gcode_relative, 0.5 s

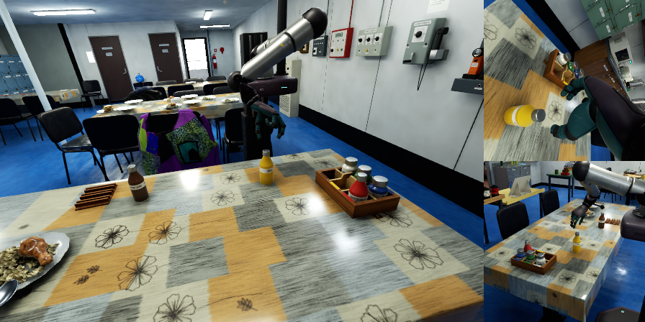R 474 -101 963, 30 -8 -95, 26 96 0, 60, tips 15 9 124, 24 84 125, 6 84 125, -10 41 66, -21 39 60. Base. Camera 1243 -358 1256, -88 16 -44, 21 98 -6

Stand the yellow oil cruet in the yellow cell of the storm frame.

G91 G1 X-0.6 Y-2.2 Z-4.2 A0.0 B0.0 C0.0 S60.5
